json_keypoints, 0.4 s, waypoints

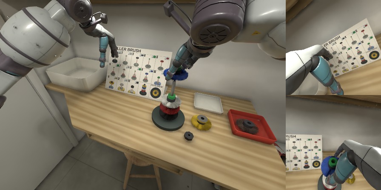R 699 -3 1053, 22 36 -91, 87 -50 1, 57, tips 22 5 153, 21 111 155, 9 55 79. L 790 340 1039, 0 0 -100, -100 0 0, 119, tips 22 14 152, 30 -130 154, 6 -130 154. Camera 259 22 1254, 77 20 -60, 25 -97 0
{"right": {"points": [673.0, -46.8, 1161.5, 665.2, 16.0, 1052.4, 732.4, -22.3, 1053.0], "thumb": [21.7, 5.4, 153.3], "index": [21.1, 111.0, 154.9], "middle": [8.7, 55.3, 79.2]}, "left": {"points": [790.4, 339.9, 1159.0, 720.9, 339.9, 1039.0, 859.9, 339.9, 1039.0], "thumb": [21.5, 13.6, 151.9], "index": [29.9, -129.6, 153.6], "middle": [5.8, -130.1, 154.5]}}

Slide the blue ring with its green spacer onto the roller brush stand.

{"right": {"points": [671.2, -47.9, 1126.6, 670.1, 11.1, 1017.6, 724.1, -19.7, 1018.1], "thumb": [22.8, 27.5, 152.4], "index": [22.6, 89.8, 154.9], "middle": [8.8, 55.3, 79.1]}, "left": {"points": [790.7, 340.0, 1158.8, 721.1, 340.1, 1038.8, 860.1, 340.1, 1038.8]}}
